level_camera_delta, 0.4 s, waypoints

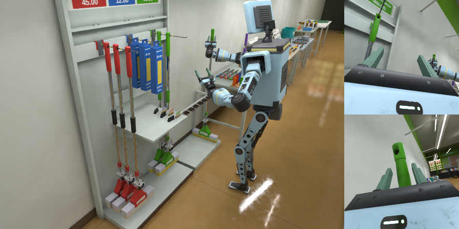R 410 469 2604, 21 -60 77, 96 0 -26, 52. L 232 584 1854, -38 -60 70, 88 -1 47, 92. Base. Camera 961, 0 46 89, 100 0 0

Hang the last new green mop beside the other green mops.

R508499530499499500460 L500500500 B500500500
